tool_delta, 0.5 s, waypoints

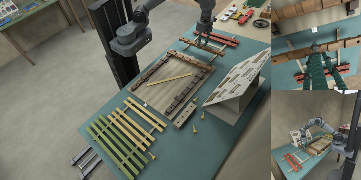R 350 801 979, 1 100 1, -96 1 28, 43. Base. Camera 869, -15 78 61, 98 18 0

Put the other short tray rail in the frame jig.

R662593497499500498490 B500500500
